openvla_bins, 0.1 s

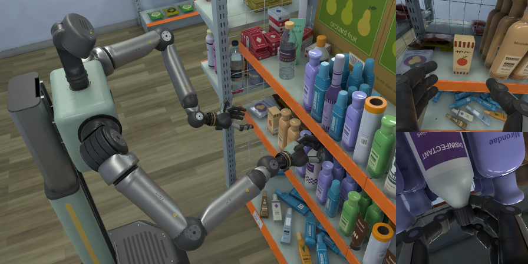R 434 51 1432, 85 -28 45, -50 -70 50, 24, tips 0 -18 142, 23 18 145, 0 24 147, -23 4 141. L 210 -52 1746, 93 1 37, 29 60 -75, 77, tips 0 48 145, 23 -46 147, 0 -47 147, -23 -47 147. Camera 1240, -10 -75 -66

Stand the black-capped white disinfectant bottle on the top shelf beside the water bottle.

125 124 124 128 128 128 17 128 128 128 128 128 128 128 128 128 128 128 128 128 128 128 128 128 128 157 128 128 128 128 128 128 128 128 128 128 128 128
